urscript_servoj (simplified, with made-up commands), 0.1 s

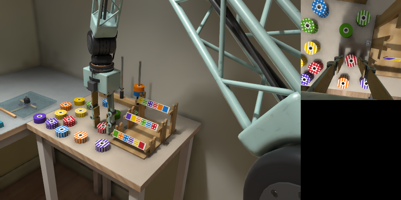R joints 30 53 99 0 28 60, 730 -396 30, 0 0 -100, -100 -1 0, 60. Torso joints 182. Base. Camera 100 252 596, 48 -76 -44, -83 -56 7
servoj([0.5155, 0.9280, 1.7297, 0.0034, 0.4878, 1.0413])
rq_move(168)
set_torso([0.182])
set_base([0.000, 0.000, 0.0000])

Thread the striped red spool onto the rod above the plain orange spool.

servoj([0.5156, 0.9290, 1.7299, 0.0035, 0.4865, 1.0411])
rq_move(187)
set_base([0.000, 0.000, -0.0001])
